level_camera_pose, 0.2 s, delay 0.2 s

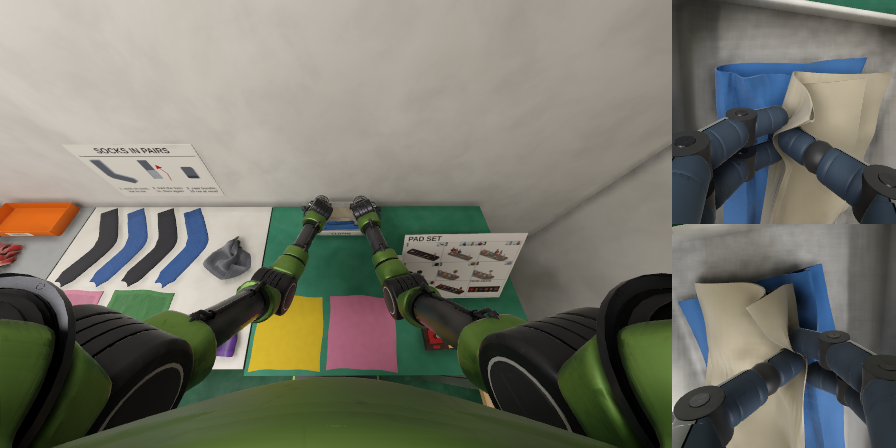R 104 878 579, 0 99 17, -3 17 -98, 0, tips 0 3 143, 12 11 147, -12 20 144. L -61 878 580, -1 99 17, -3 -17 98, 0, tips 0 5 142, 12 -6 145, -12 -6 146. Base. Head 0 58. Camera 1729, 0 85 53, 100 0 0
R526720395500599517497517402000t500500500i500500500m500500500 L485719395499599517497483598000t500500500i500500500m500500500 B500500500 E500500

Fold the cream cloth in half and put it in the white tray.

R526724392500599514497514401000t500517489i500477490m500494498 L484724393500599514497486599000t500485492i500515493m500516492
